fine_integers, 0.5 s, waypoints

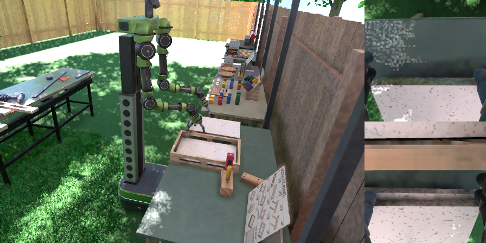R 442 1 857, -1 8 -100, -100 -9 0, 126, tips 0 -75 145, 12 73 146, -12 73 147. L 449 351 857, -1 -9 -100, 99 -12 0, 126, tips 0 74 145, 12 -74 146, -12 -73 147. Base. Camera 653 -1779 1867, -16 87 -46, 98 21 6
44213,125,85669,-22725,20842,975,12610,0,-7496,14498,1152,7297,14647,-1151,7346,14683,44866,35109,85670,23071,20406,-1043,12610,0,7443,14522,1151,-7386,14634,-1151,-7345,14663,0,0,0

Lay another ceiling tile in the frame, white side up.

44161,2206,84836,-22685,20891,966,12610,0,-7503,14493,1152,7339,14670,-1151,7384,14668,44807,32914,84722,23084,20386,-1029,12610,0,7528,14550,1152,-7300,14629,-1151,-7298,14698,1,3,1
